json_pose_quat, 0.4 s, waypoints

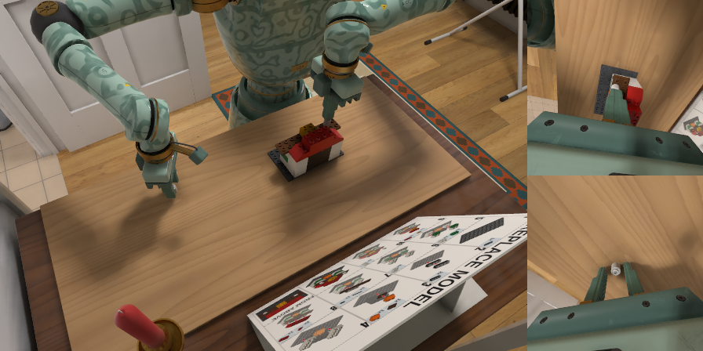R 402 -497 814, 0 0 -100, 88 -48 0, 30. L 448 -125 897, 1 -1 -100, 100 2 1, 0. Base. Camera 872 -528 1470, -50 28 -82, 49 87 0
{"right": {"position": [0.402, -0.497, 0.814], "rotation": [0.000, 0.861, 0.509, 0.001], "gripper": 0.030}, "left": {"position": [0.448, -0.125, 0.897], "rotation": [0.007, 0.700, 0.714, 0.000], "gripper": 0.000}, "base": [0.000, 0.000, 0.000]}

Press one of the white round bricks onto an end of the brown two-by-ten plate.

{"right": {"position": [0.403, -0.497, 0.813], "rotation": [0.000, 0.861, 0.509, 0.000]}, "left": {"position": [0.447, -0.123, 0.905], "rotation": [0.000, 0.700, 0.714, -0.001]}}
